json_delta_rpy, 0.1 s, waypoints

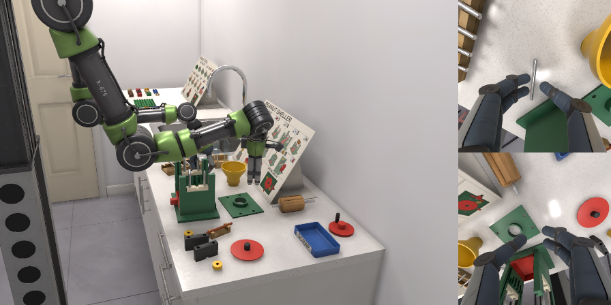R 577 -170 151, 0 0 -100, -41 -91 0, 24, tips 0 -21 145, 12 20 147, -12 20 147. L 483 107 51, 0 0 -100, 62 -79 0, 15, tips 0 17 145, 12 -15 146, -12 -15 146. Base. Camera 124 -1182 709, 31 86 -39, 94 -33 3

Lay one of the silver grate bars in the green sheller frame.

{"right": {"position": {"x": 0.5, "y": -0.9, "z": -0.4}, "rotation": {"roll": 0.0, "pitch": 0.1, "yaw": 0.5}, "thumb": {"thumb_x": 0.0, "thumb_y": 0.6, "thumb_z": -0.1}, "index": {"index_x": 0.0, "index_y": -0.8, "index_z": -0.1}, "middle": {"middle_x": 0.0, "middle_y": -1.5, "middle_z": -0.1}}, "left": {"position": {"x": -4.7, "y": 1.6, "z": -15.0}, "rotation": {"roll": 0.2, "pitch": -0.3, "yaw": -0.4}, "thumb": {"thumb_x": 0.0, "thumb_y": -0.1, "thumb_z": 0.6}, "index": {"index_x": 0.0, "index_y": 0.0, "index_z": 0.7}, "middle": {"middle_x": 0.0, "middle_y": 0.0, "middle_z": 0.7}}, "base": {"forward": -0.3, "left": -0.1, "turn_left": 0.0}}
